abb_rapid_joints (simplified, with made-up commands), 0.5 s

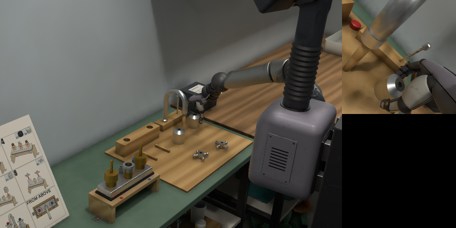R joints 101 77 53 80 -104 -30 32, 520 -473 44, 0 -1 -100, 96 -29 0, 54, tips 13 6 104, 20 73 105, 6 73 105, -8 34 55. Torso joints 772. Base. Camera -210 1127 928, 41 -79 -45, -87 -49 7
MoveAbsJ [100.8,76.8,52.9,79.6,-103.6,-30.3,32.2], v10, fine, tool0;
g_MoveTo 54.4;
Set_thumb [12.5,6.0,104.1];
Set_index [20.4,73.2,105.4];
Set_middle [5.6,72.9,105.4];
Set_ring [-8.4,34.0,55.2];
Set_torso [771.5];
Set_base [0.0,0.0,0.0];

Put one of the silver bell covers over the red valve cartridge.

MoveAbsJ [100.8,76.8,52.8,79.6,-103.7,-30.1,32.4], v10, fine, tool0;
g_MoveTo 42.9;
Set_thumb [12.5,12.1,104.1];
Set_index [20.3,67.6,105.5];
Set_middle [5.6,67.9,105.4];
Set_ring [-8.4,34.0,55.3];
Set_base [0.1,0.0,0.0];
